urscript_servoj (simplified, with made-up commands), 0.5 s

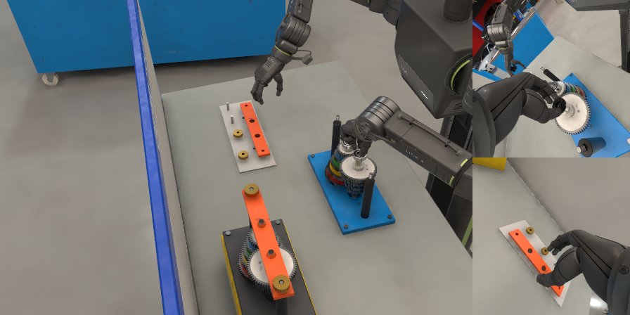R joints 104 61 -110 127 58 -59 63, 479 -179 134, 0 0 -100, 97 26 0, 48, tips 13 9 104, 20 69 105, 5 70 105, -9 34 56, -18 33 50. L joints 91 73 -84 134 114 -64 -32, 340 160 188, 0 1 -100, 0 100 1, 15, tips 13 -26 104, 20 -53 105, 5 -53 105, -8 -34 55, -18 -33 50. Torso joints 711. Base. Camera 756 980 1047, -10 -71 -70, -97 21 -8
right: servoj([1.8118, 1.0624, -1.9174, 2.2242, 1.0097, -1.0236, 1.0911])
right: rq_move(103)
right: set_thumb([0.013, 0.009, 0.104])
right: set_index([0.020, 0.069, 0.105])
right: set_middle([0.005, 0.070, 0.105])
right: set_ring([-0.009, 0.034, 0.056])
right: set_little([-0.018, 0.033, 0.050])
left: servoj([1.5929, 1.2753, -1.4582, 2.3435, 1.9902, -1.1088, -0.5587])
left: rq_move(207)
left: set_thumb([0.013, -0.026, 0.104])
left: set_index([0.020, -0.053, 0.105])
left: set_middle([0.005, -0.053, 0.105])
left: set_ring([-0.008, -0.034, 0.055])
left: set_little([-0.018, -0.033, 0.050])
set_torso([0.711])
set_base([0.000, 0.000, 0.0000])

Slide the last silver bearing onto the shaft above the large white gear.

right: servoj([1.8115, 1.0612, -1.9174, 2.2229, 1.0101, -1.0235, 1.0909])
right: set_ring([-0.009, 0.034, 0.055])
left: servoj([1.5670, 1.2766, -1.4744, 2.3462, 1.9612, -1.0863, -0.5685])
left: rq_move(203)
left: set_thumb([0.013, -0.025, 0.104])
left: set_index([0.020, -0.054, 0.105])
left: set_middle([0.005, -0.054, 0.105])
